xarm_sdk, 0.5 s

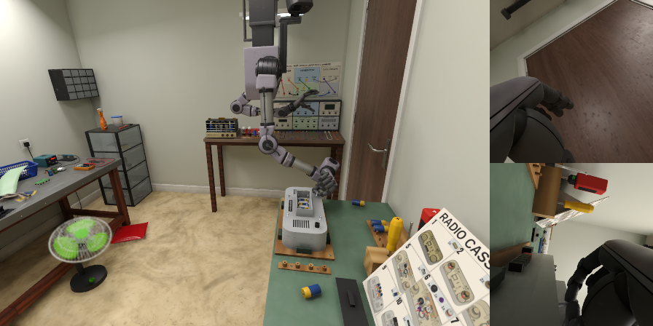R 256 -507 102, -72 -61 -33, 51 -79 33, 0, tips 15 39 108, 21 51 109, 5 45 65, -12 42 58, -28 39 53. L 311 269 381, 98 -14 -16, -17 -4 -98, 96, tips 15 12 123, 26 -105 124, 5 -106 125, -16 -106 122, -40 -102 103. Base. Camera 132 -1438 590, -17 92 -35, 99 16 -4
right.set_servo_cartesian([255.7, -507.1, 102.1, 135.8, 62.2, -7.8])
right.set_gripper_position(0)
right.move_thumb(14.6, 38.7, 107.6)
right.move_index(21.2, 50.8, 109.2)
right.move_middle(5.0, 44.5, 64.5)
right.move_ring(-11.7, 42.0, 57.6)
right.move_little(-27.5, 39.2, 52.6)
left.set_servo_cartesian([311.0, 269.5, 381.2, -99.5, -3.9, -97.5])
left.set_gripper_position(850)
left.move_thumb(15.0, 12.0, 123.1)
left.move_index(25.9, -105.5, 124.4)
left.move_middle(5.0, -106.2, 125.3)
left.move_ring(-16.1, -106.4, 121.7)
left.move_little(-39.7, -102.0, 103.2)
base.move(0.0, 0.0, 0.0)

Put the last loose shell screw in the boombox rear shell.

right.set_servo_cartesian([256.4, -503.2, 99.2, 135.8, 62.2, -7.7])
right.move_thumb(15.5, 41.5, 106.5)
right.move_index(21.3, 47.5, 107.2)
right.move_middle(5.0, 44.6, 64.5)
right.move_ring(-11.5, 41.6, 57.9)
right.move_little(-27.1, 38.4, 53.3)
left.set_servo_cartesian([311.2, 269.7, 381.3, -99.5, -3.8, -97.5])
left.move_index(25.9, -105.4, 124.4)
base.move(0.0, -0.1, 0.0)
